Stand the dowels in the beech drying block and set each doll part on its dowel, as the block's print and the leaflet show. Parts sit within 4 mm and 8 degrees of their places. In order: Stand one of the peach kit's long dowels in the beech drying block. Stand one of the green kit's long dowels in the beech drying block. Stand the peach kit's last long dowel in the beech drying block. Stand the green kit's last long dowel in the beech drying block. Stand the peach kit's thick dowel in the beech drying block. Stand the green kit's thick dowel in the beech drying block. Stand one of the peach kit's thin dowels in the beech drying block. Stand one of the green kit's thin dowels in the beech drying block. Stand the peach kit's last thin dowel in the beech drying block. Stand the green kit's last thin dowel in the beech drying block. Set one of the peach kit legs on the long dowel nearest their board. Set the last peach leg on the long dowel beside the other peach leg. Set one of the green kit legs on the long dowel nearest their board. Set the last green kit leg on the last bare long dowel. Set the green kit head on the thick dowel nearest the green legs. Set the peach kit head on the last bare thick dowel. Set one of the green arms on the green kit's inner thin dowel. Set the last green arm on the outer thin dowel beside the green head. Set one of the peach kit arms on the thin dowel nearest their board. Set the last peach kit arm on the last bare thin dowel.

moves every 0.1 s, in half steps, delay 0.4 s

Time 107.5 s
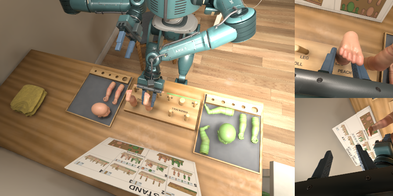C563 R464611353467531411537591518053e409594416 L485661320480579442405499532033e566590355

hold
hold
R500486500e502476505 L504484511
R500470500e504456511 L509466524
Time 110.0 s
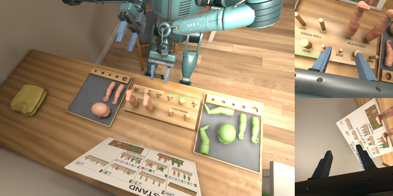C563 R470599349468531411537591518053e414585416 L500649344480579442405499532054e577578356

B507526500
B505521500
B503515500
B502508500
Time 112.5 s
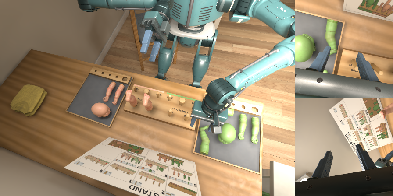C563 R490599337468531411537591518053e435584402 L540654288493598480405500532059e608589339

L511538481506500496500
L504526491
hold
L501502498
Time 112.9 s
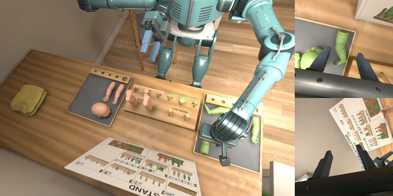C563 R490599337468531411537591518053e435584402 L547661275499600498405499532059e594599337

hold
hold
L501514498
L499532497
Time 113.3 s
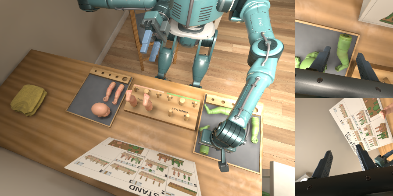C563 R490599337468531411537591518053e435584402 L547666274500600500405500532059e588605337

L496548498
L498556499
L498552499
L499544497
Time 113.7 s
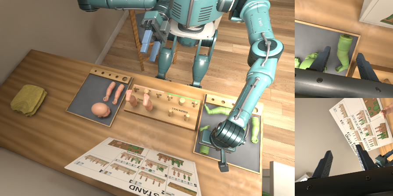C563 R490599337468531411537591518053e435584402 L548668273500600499405500532059e588605337

L500534500
L500524500
hold
L500504500
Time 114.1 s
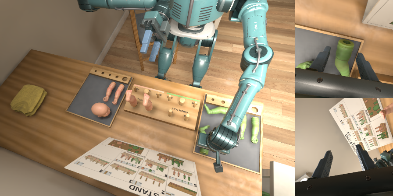C563 R490599337468531411537591518053e435584402 L547679273500600499405500532059e585612338

hold
hold
L500500500500500500460
L500500500500500500460
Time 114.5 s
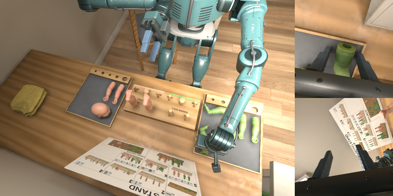C563 R490599337468531411537591518053e435584402 L547683273500600499405500532059e583615339

L500500500500500500460
L500500500500500500460
L500500500500500500460
hold
hold
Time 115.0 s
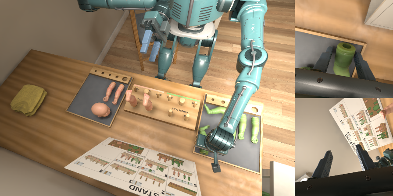C563 R490599337468531411537591518053e435584402 L547683273500600499405500532046e583616338

hold
R519510497502498505503 L500480500
R537520495505494513500e530480476 L499460502
R550526496506492520500e543466473 L499440508505494502500e520456494
R554530496506490525500e552458473 L493426521511488505500
